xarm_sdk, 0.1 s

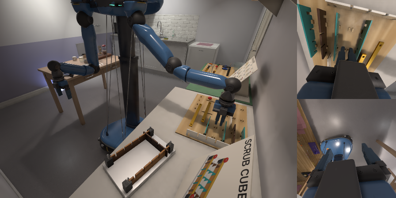R 394 -242 879, 1 1 -100, 0 -100 -1, 94. L 234 801 899, 0 1 -100, -9 -100 -1, 13. Base. Camera 919 694 1400, -77 -36 -53, -43 90 1
right.set_servo_cartesian([394.2, -241.9, 879.3, -179.6, -0.3, 0.0])
right.set_gripper_position(850)
left.set_servo_cartesian([233.9, 800.8, 899.1, -179.2, -0.1, -5.1])
left.set_gripper_position(116)
base.move(0.0, 0.0, 0.0)

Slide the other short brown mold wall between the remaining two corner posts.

right.set_servo_cartesian([395.4, -236.9, 880.2, -180.0, -0.2, 0.0])
left.set_servo_cartesian([235.1, 805.8, 893.6, -179.6, 0.0, -5.1])
base.move(10.7, 43.6, 0.0)
